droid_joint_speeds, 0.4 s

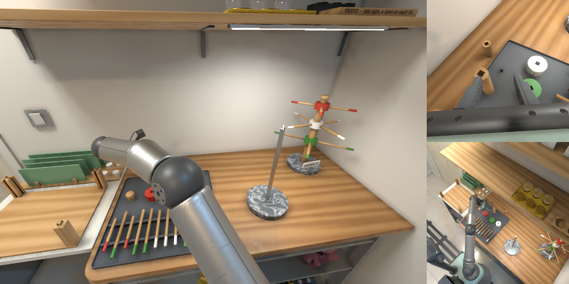R joints -33 44 12 63 -57 87 -73, 636 268 156, 43 -63 -65, -82 -57 1, 51. Torso joints 424. Base. Head -9 30. Camera 22 137 600, 85 -13 -51, -15 -99 0

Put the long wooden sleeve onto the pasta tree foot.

[-0.01, 0.31, -0.04, -0.35, -0.02, -0.01, -0.05, 0.54, 0.000, 0.000, 0.000, 0.000, 0.00, 0.00]
